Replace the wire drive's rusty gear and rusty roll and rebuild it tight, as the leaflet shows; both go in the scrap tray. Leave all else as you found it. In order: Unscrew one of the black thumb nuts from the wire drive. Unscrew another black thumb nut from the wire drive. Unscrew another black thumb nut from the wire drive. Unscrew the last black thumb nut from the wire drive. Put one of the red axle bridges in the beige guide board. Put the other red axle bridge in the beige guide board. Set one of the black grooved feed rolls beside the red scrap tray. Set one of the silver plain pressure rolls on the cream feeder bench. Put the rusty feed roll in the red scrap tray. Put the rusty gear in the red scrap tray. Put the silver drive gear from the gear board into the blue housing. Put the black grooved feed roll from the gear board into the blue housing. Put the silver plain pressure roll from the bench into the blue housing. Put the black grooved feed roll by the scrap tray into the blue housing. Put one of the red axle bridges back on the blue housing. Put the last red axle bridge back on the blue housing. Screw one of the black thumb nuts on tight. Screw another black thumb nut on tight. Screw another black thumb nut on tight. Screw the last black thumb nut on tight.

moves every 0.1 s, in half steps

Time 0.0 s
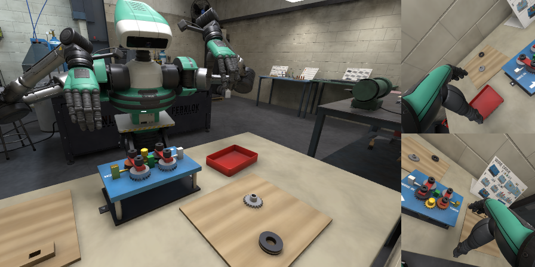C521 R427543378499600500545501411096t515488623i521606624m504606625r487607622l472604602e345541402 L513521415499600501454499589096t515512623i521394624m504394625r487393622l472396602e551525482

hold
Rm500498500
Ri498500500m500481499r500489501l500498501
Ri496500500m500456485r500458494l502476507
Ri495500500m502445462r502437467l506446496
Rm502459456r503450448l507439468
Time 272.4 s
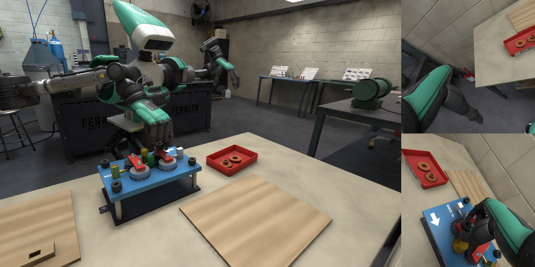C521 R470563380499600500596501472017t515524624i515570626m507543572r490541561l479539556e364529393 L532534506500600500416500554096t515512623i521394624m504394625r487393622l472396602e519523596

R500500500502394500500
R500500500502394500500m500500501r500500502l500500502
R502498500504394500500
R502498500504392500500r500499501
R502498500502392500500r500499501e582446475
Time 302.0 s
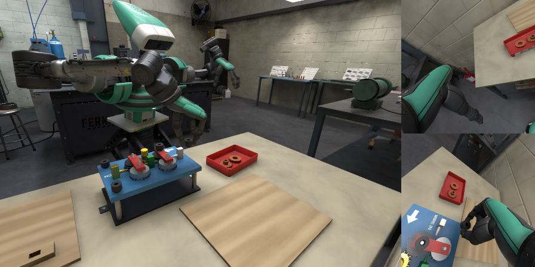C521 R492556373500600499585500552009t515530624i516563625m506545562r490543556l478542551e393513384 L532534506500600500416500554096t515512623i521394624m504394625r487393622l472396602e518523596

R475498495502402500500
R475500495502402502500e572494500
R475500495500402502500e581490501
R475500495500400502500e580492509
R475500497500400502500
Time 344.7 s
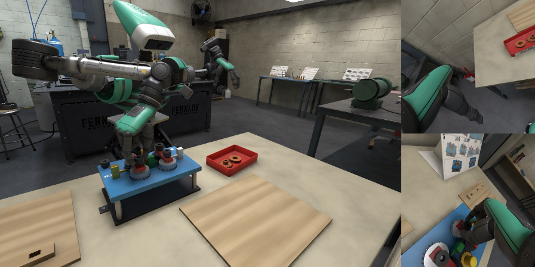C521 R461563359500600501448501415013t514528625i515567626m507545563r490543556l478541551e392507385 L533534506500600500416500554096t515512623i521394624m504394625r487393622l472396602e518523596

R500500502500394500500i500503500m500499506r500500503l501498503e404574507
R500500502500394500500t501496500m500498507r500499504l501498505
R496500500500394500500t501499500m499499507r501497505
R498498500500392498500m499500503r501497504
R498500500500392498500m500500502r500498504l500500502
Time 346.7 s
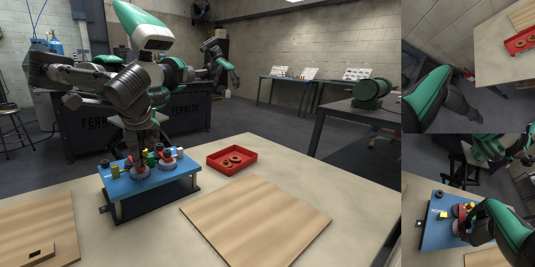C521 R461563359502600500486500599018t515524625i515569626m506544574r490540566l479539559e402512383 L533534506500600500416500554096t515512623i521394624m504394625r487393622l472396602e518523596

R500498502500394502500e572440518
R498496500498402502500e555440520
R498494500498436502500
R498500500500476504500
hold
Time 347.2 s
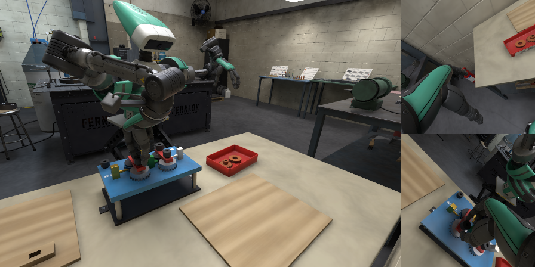C521 R461562359501600501427500568018t515524625i515569626m506544574r490540566l479539559e413503387 L532534506500600500416500554096t515512623i521394624m504394625r487393622l472396602e519523596

hold
Rt500504500i500496500
Rt500506500i500494500
Rt500506500i500494500
Rt500505500i500494500
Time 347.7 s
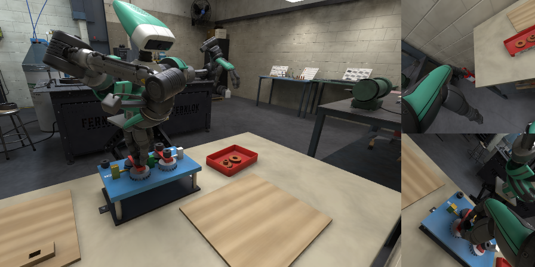C521 R461562359500600501427500569010t515529625i515565626m506544574r490540566l479539559e414503387 L532534506500600500416500554096t515512623i521394624m504394625r487393622l472396602e519523596

Rt500501499i500497499
Rt501508497i502490497m500500499r500500499l500500499
Rt502515495i503483494m500500497r500500497l500500497
Rt502520494i504479493
Rm500500497r500500497l501500497
Rm500500497r500500497l501501498
Rm500500497l501501498
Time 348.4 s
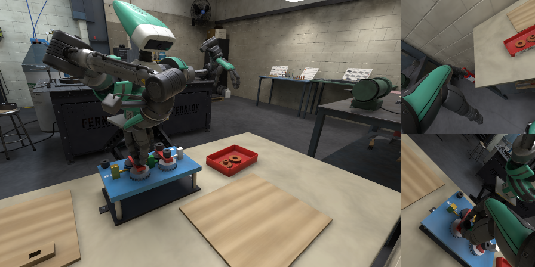C521 R461562359500600501427500569008t515531624i517564626m506544571r491540563l479539556e414503387 L532534506500600500416500554096t515512623i521394624m504394625r487393622l472396602e519523596

Rm500500497r500500497l500500498
hold
R498498500500506500500t503518494m500500497r499500497l500500498
R500500500500542498500
R500500500500584498500m500500497r500501498l500501498e460538484
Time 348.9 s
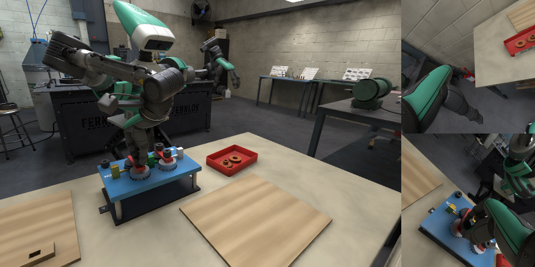C521 R461562359501600501436500577008t514531624i517563626m507544566r490540558l479540553e412504386 L533534506500600500416500554096t515512623i521394624m504394625r487393622l472396602e519523596

R498500500500604500500
R498500498500608500500e428538488
R500500500500608500500t505518494m500501498r499501499l500501499
R500500500500608498500
R500500500500608498500
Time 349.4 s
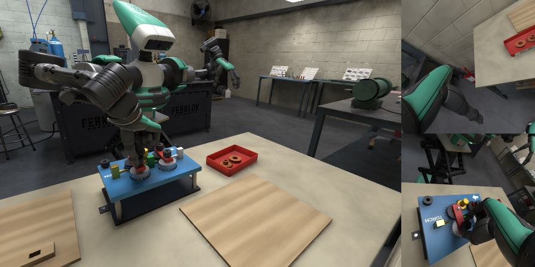C521 R461563359500600500529500596008t514531624i518563626m507545563r490541557l478541551e393513384 L533534506500600500416500554096t515512623i521394624m504394625r487393622l472396602e518523596

R498500500500608498500t505519494r500502499
R498500502500608498500
R500500502500608498500
R500500502500608498500
R500500502500608500500
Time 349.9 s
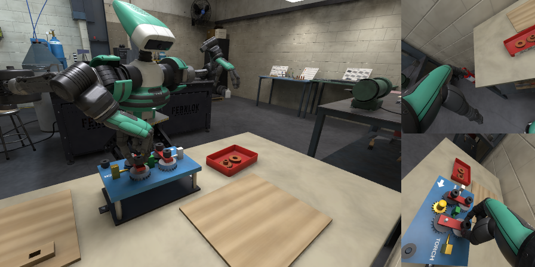C521 R461563359500600501596500528008t515531624i517563626m507545562r490543556l478542551e368525391 L532534506500600500416500554096t515512623i521394624m504394625r487393622l472396602e519523596

R500500502498608500500t506519494
R500500502498606500500
R500500504498606500500e487514511
R500500504498608500500
R502500504498608500500
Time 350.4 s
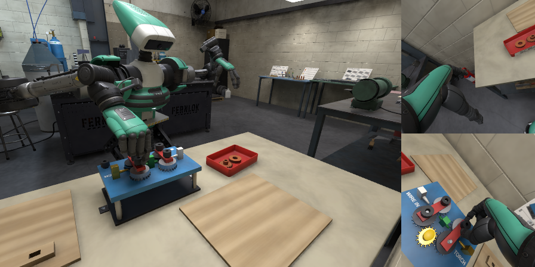C521 R460563359500600502576501435008t516531624i517563626m507545562r490543556l478542551e361531395 L532534506500600500416500554096t515512623i521394624m504394625r487393622l472396602e519523596

R502500504498608500500
R502500502498608502500
R502500502498608502500
R504500502498608502500e593442465
R504500502500608504500e600438473
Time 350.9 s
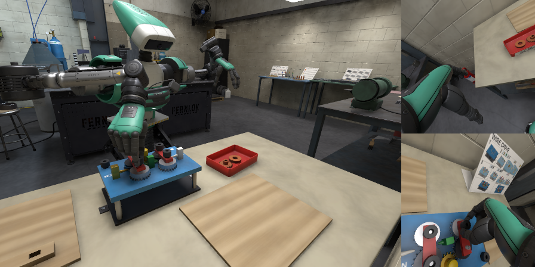C521 R460563359501600501487502401009t516530624i517563626m507545562r490543556l478542551e378520387 L532534506500600500416500554096t515512623i521394624m504394625r487393622l472396602e518523596

R502500500500608504500
R502500500500608504500e597456489
R504500500500608504500e591446500
R502500500500600504500e579446507
R502498500500564502500
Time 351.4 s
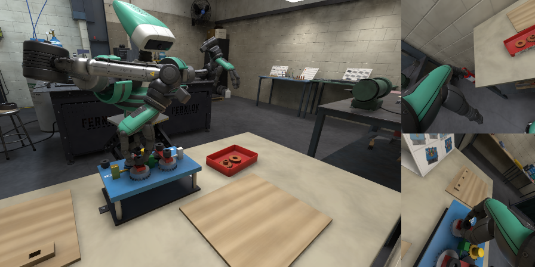C521 R461563359501600501411501455008t516530624i517563626m507545562r490543556l478542551e401506385 L532534506500600500416500554096t515512623i521394624m504394625r487393622l472396602e519523596

Rt506520493i501481493e521480506
hold
hold
R500500500500492502500t504515495i502486495
R500500498500480502500t501505499i501495499
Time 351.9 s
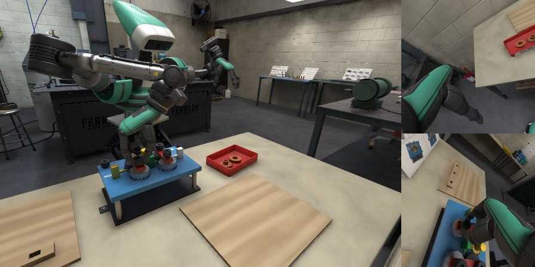C521 R461563359501600501407501464008t518531624i515563626m507545562r490543556l478542551e403504385 L532534506500600500416500554096t515512623i521394624m504394625r487393622l472396602e519523596

R500500498500446500500t499499500i501500500
R500500498500412500500t498498500i500501500
R500500500500396500500t499498500i500501500
R498500502500392500500t499498500i500502500
R500500504500392500500t499495500i500505500m500500502r500499501l500499501
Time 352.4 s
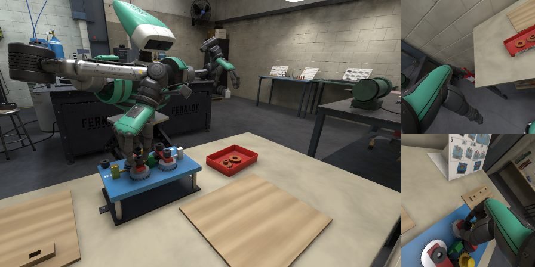C521 R461563359500600502456502410013t517527625i515566626m507545562r490543556l478542551e387510386 L532534506500600500416500554096t515512623i521394624m504394625r487393622l472396602e519523596

R500500502498392500500m500499506r500499502
R500500500498392498500t499498500m500499508r500498506l501498505
R498498500500394498500t499500500m500499507r500499504l501499504
R498500500500394500500i500499500m500500505r500499507
R500500502500392500500m500499503r500499505l500500502
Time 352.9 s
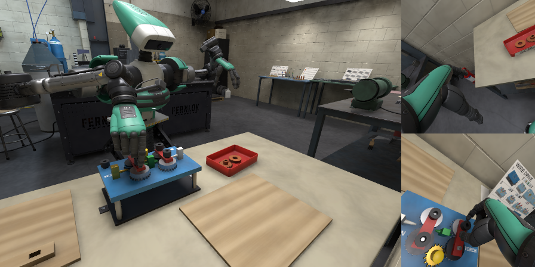C521 R461563359499600501542502409018t516524625i515570626m507543571r490541561l479540555e365529392 L532534506500600500416500554096t515512623i521394624m504394625r487393622l472396602e519523596

R500500500500392498500m500500502r500499503
R500500500500392498500m500500502r500500502l500500502
R500500500500392498500r500500501l500500502
R500500500502392498500
R500500498502392498500l500500502
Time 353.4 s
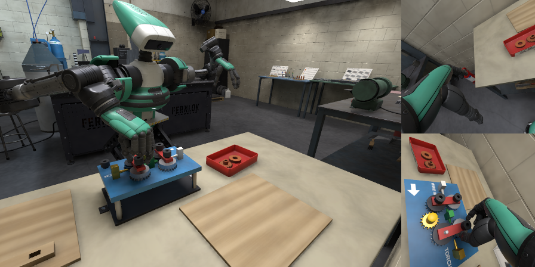C521 R460563359499600500600501494017t515524625i515569626m507543574r490540566l478539558e363530394 L532534506500600500416500554096t515512623i521394624m504394625r487393622l472396602e519523596

R500500500502392500500
R502498500502392500500
R502498500502394500500
R502500502502394500500
R502500502502392500500
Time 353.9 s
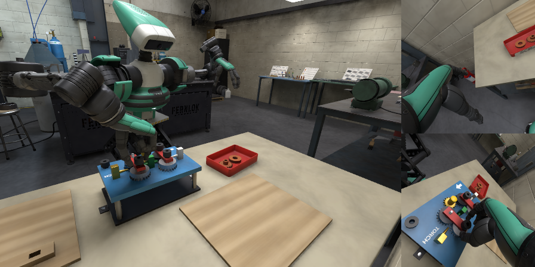C521 R460563358501600500560500580017t515524625i515569626m507543574r490540566l478540560e382517386 L532534506500600500416500554096t515512623i521394624m504394625r487393622l472396602e519523596

R502498502502392502500
R502498502500392502500e600474493
R502500502500394502500
R500500502500394502500e581468507
R500500502500392502500e572446516
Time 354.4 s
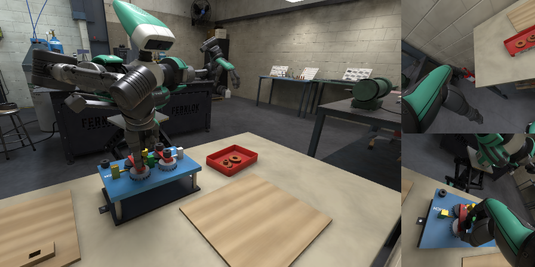C521 R461563359502600501467500594017t515524625i515569626m507543574r490540566l478540560e406511384 L532534506500600500416500554096t515512623i521394624m504394625r487393622l472396602e518523596

R500496500498400502500e555438522
R498496500498438502500
R498498500498476502500
hold
R498500500500500502500
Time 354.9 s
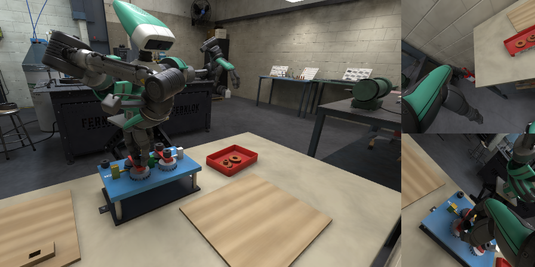C521 R461563359501600501427500568017t515524625i515569626m507543574r490540566l478540560e413503387 L532534506500600500416500554096t515512623i521394624m504394625r487393622l472396602e519523596

hold
Rt500503500i500496500
Rt500505500i500493500
Rt500505500
Rt499505500i500493500
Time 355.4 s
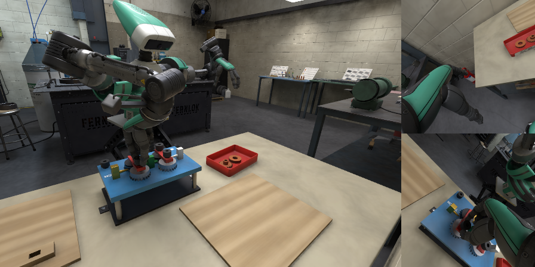C521 R461563359501600501427500568012t516527625i515565626m507543574r490540566l478540560e413503387 L532534506500600500416500554096t515512623i521394624m504394625r487393622l472396602e518523596

Rt499500500i500497499
Rt500507498i501490497m500500499r500500499l501500499
Rt502515495i503483494m500500497r500500497l501500497
Rt502521493i504479492
Rm500500497r500500497l501500497
Ri504478492m500500497r500500497l501500498
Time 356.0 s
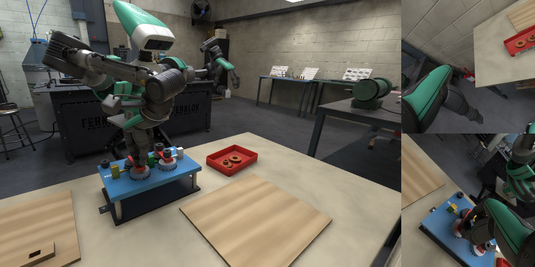C521 R461563359501600501427500568008t515530624i516562626m507543571r490540563l479540556e413503387 L532534506500600500416500554096t515512623i521394624m504394625r487393622l472396602e518523596

Rm500500497r500500497l500500498
Rm500500497r500500497l500500498
hold
R500498498500506500500t504520494i500479492m500500497r500501497l500501498
R500500498500544500500
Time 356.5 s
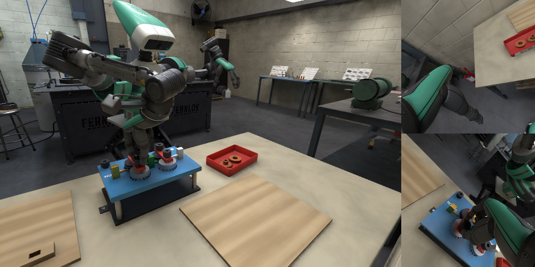C521 R461563359500600501428499570008t513530624i518562626m507543567r490540559l479540553e413503387 L532534506500600500416500554096t515512623i521394624m504394625r487393622l472396602e518523596

R500500500498584498500t506520494m500500497l500501498e464536484
R500500500500604500500r499501498 Le500500500
R500498498500608500500e428538488
R500498498500608498500m500501499r500501499l500501499
R498500500500608498500
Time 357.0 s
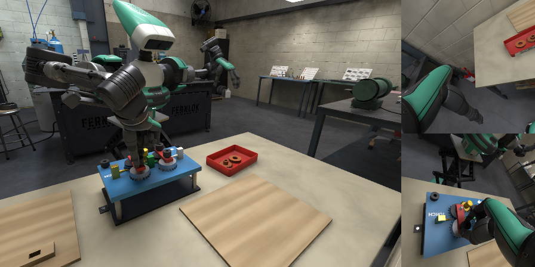C521 R461563359500600500509500600008t517530624i515563626m507544564r490541556l478541551e398512384 L533534506500600500416500554096t515512623i521394624m504394625r487393622l472396602e518523596

R498500500500608498500t502519494m500501499r500502499
R498500500500608498500
R498500500500608498500
R498500500500608498500
R500500500500608498500
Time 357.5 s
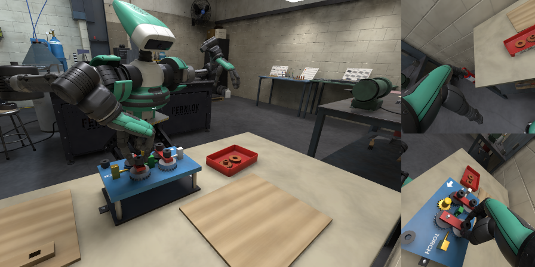C521 R461563359500600500588500547008t516530624i515562626m507545563r490543556l478542551e372523389 L532534506500600500416500554096t515512623i521394624m504394625r487393622l472396602e518523596

R500500502500610500500
R498500502500610500500
R498500502498608498500e468528524
R498500502498606500500
R500500502498608500500
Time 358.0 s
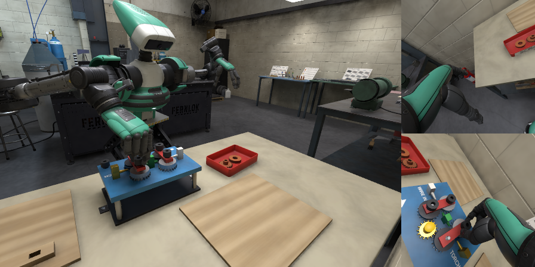C521 R461563359500600501592501460008t516530624i515563626m507545563r490543556l478542551e361531395 L533534506500600500416500554096t515512623i521394624m504394625r487393622l472396602e519523596

R500500502498608500500
R500500502498608500500
R500500502498608502500
R500500502500608502500
R500500502500608502500e594442463 Le502500500
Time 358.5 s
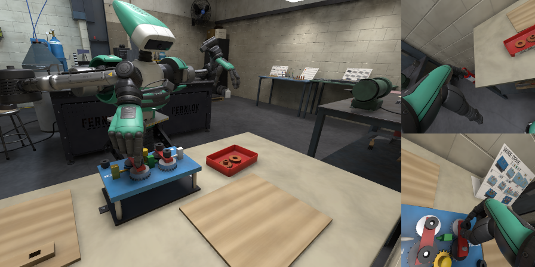C521 R460563359501600501517501401008t516530624i515562626m507545563r490543556l478542551e373523389 L532534506500600500416500554096t515512623i521394624m504394625r487393622l472396602e519523596

R500500502500610504500
R500498502498610504500e602444480
R502500502500608504500
R502500502500608504500e588452498
R500500502500600504500e579444507
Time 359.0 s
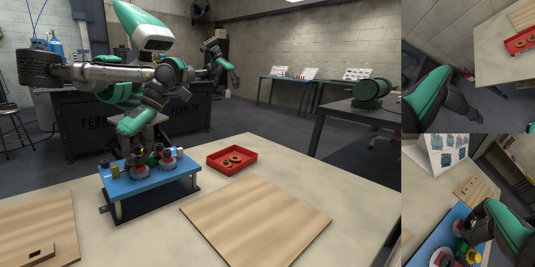C521 R460563359501600501420502440008t516530624i515562626m507545563r490543556l478542551e397510384 L532534506500600500416500554096t515512623i521394624m504394625r487393622l472396602e519523596

R500498500500564502500e549454511
R500498500500524502500
hold
hold
R500498500500492500500t502515496i503484495
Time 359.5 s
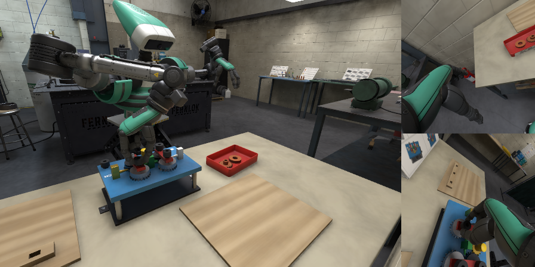C521 R461563359500600501406500465009t516530624i515562626m507545563r490543556l478542551e404504385 L532534506500600500416500554096t515512623i521394624m504394625r487393622l472396602e519523596

R500498500500480500500t501505499i501494499
R500498500500448500500t500499500i500501500
R500500500500414500500t500499500
R500500500500396500500t500498500i500501500
R500500502500394500500t499498500i500501500
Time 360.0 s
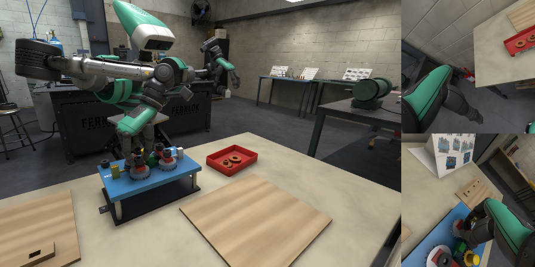C521 R461563359500600501440501420012t516528625i515565626m507545563r490543556l478542551e392508385 L533534506500600500416500554096t515512623i521394624m504394625r487393622l472396602e519523596

R500500502500394498500t499495499i500506499m500500502r500499501l500499501
R500500502500394498500t499496500m500498504r500499502
R498500500500394500500t500498500m500499507r500498506l501498505
R498500500500392500500i500501500m499499507r500499504l501499503
R498500500500392498500t500501500i500499500m499500506r500497504l501499506
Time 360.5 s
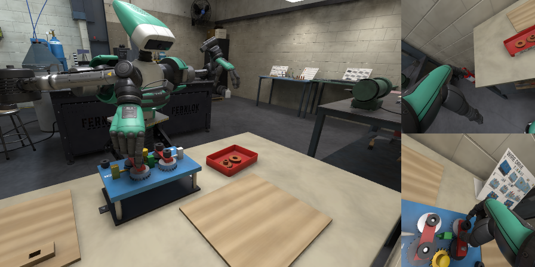C521 R461563359499600501533502406018t515524625i515570625m507543570r490541560l479540555e368525391 L532534506500600500416500554096t515512623i521394624m504394625r487393622l472396602e519523596

R498500500500394498500m500500504r500498504
R500500498502394498500l500499504
R500500498502394498500l500500502
R500500498502394498500r500501501l500500501
R500498498502394498500r500501501
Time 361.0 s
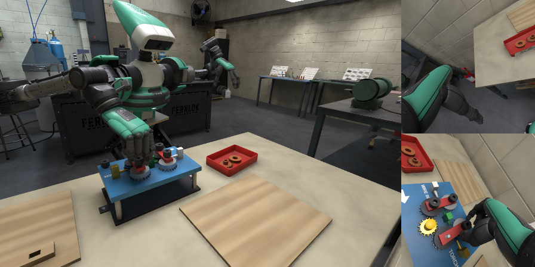C521 R460563359499600500597501475017t515524624i515570625m507543574r490539565l479539559e362532395 L532534506500600500416500554096t515512623i521394624m504394625r487393622l472396602e519523596

R500498500502394498500r500501501
R500500500504394500500
R502498500504392500500r500500501
R502498500502392500500
R502498500502394500500
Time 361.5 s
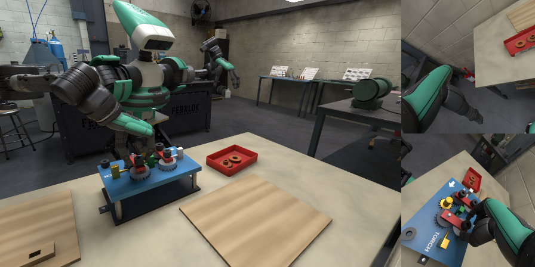C521 R460563359500600500574500567017t515524624i515570625m507543574r490540566l479539560e377520387 L532534506500600500416500554096t515512623i521394624m504394625r487393622l472396602e519523596

R502498502502394500500
R502498502502392500500
R500500502500392502500e602476491
R502500502500394502500
R502498502500394502500e581466507 Le500498500
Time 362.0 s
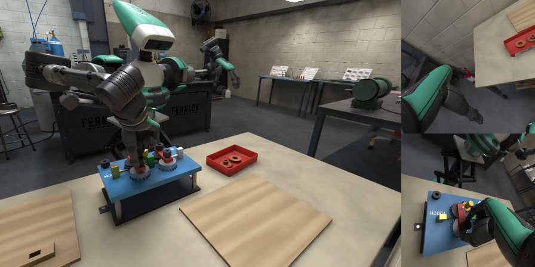C521 R461563359502600500486500599017t515524624i515570625m507543574r490540566l479539560e402513383 L532534506500600500416500554096t515512623i521394624m504394625r487393622l472396602e519524596

R500500502500392502500e574444516
R498496500498400502500e555436522
R498496500498438504500
R498496500500476504500
R498500500500496502500
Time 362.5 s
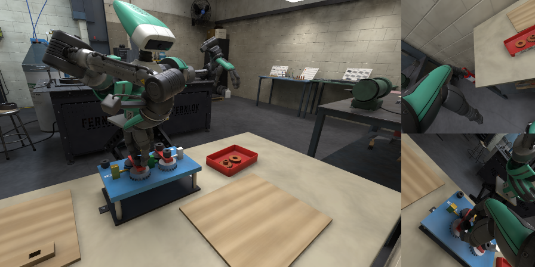C521 R461563359501600501427500568017t515524624i515570625m507543574r490540566l479539560e413503387 L533534506500600500416500554096t515512623i521394624m504394625r487393622l472396602e519523596

hold
hold
Rt500503500i500498500
Rt500505500i500495500
hold
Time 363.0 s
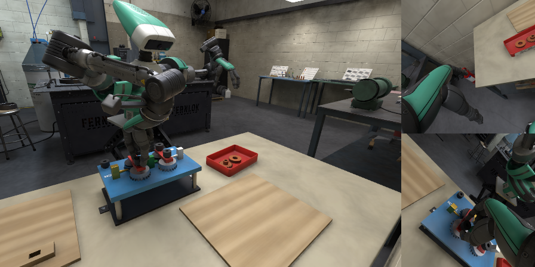C521 R461563359500600501427500569015t516526624i515569625m507543574r490540566l479539560e413503387 L532534506500600500416500554096t515512623i521394624m504394625r487393622l472396602e519523596

Rt500505500i500495500
Rt499500500i500495500
Rt500501500i500499500
Rt500508498i501492498r500501499l500500499
Rt501517495i502486495m500500497r500500497l500500497
Rt502521493i503481493l501500497
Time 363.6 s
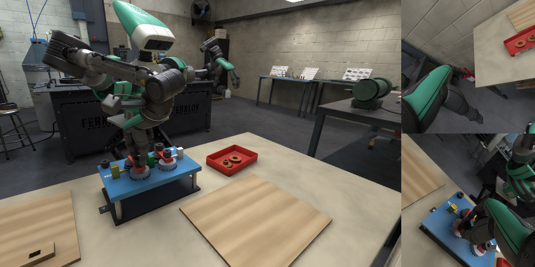C521 R461563359500600501427500569009t515529624i515563625m507543573r490540565l478539558e413503387 L532534506500600500416500554096t515512623i521394624m504394625r487393622l472396602e519523596

Rm500500497r500500497
Rt502520493i503481493m500500497r500500497l501501498
Rm500500497r500500497l501500498
Rm500500497r500500497l500500498
R500498500500508500500t503520493m500500497r500500497l500500498
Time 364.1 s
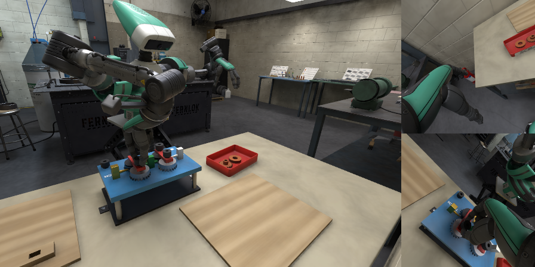C521 R461563359500600501427500569008t515530624i515563625m507543568r491540560l479540555e413503387 L532534506500600500416500554096t515512623i521394624m504394625r487393622l472396602e519523596

R500500500500544500500e487520491
R500500500500584498500m500500497r500501498l500501498e462538484
R500500500500604498500
R500500500500606500500e430538488
R500498500500608500500t501519494m500501498r499501499l500501499
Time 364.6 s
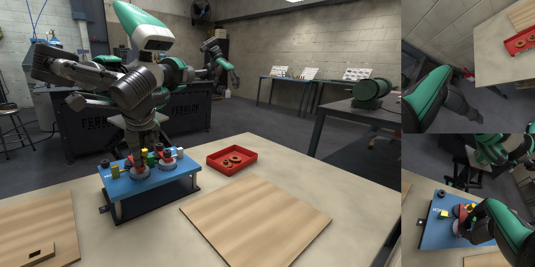C521 R461563359500600500489500599008t516531624i515563625m507543564r491541558l479541552e403510384 L532534506500600500416500554096t515512623i521394624m504394625r487393622l472396602e519523596

R500500500500608500500
R500500500500608498500
R500498500500608498500m499501500r500501499
R500498500500608498500
R500500500500608498500
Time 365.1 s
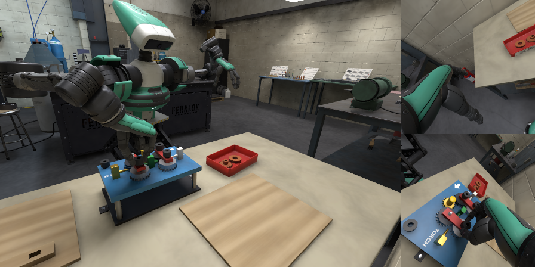C521 R461563359500600500578500563009t516530624i515563625m506545563r490542556l478542551e377520387 L532534506500600500416500554096t515512623i521394624m504394625r487393622l472396602e518523596

R500500502500608498500
R500500502500608500500
R500500500500608500500
R500500500500608500500e468530524
R500500500500608500500
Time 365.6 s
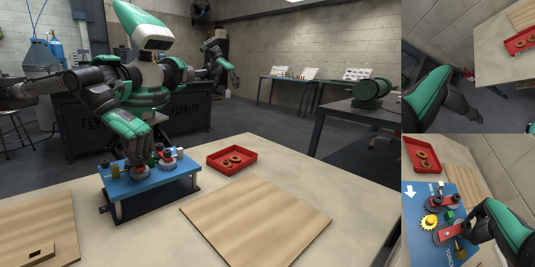C521 R461563359500600500598500479009t515530624i515563625m506545563r490542556l478542551e361531395 L532534506500600500416500554096t515512623i521394624m504394625r487393622l472396602e518523596

R500500500500608500500
R500500500500608500500
R500500500500608500500
R500500500500610502500
R500500500500610504500
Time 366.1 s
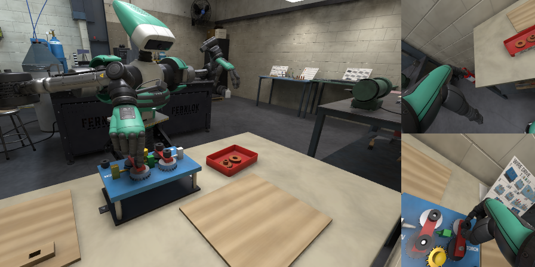C521 R461563359501600501527501404009t515530624i515563625m506545563r490542556l478542551e369525391 L532534506500600500416500554096t515512623i521394624m504394625r487393622l472396602e519523596

R500500500500610504500e595444465
R500500500500608504500t503520493r500501499e600440473
R500498500500608504500
R498498500500610504500e597456489
R500500502500610502500t506520494e591448500
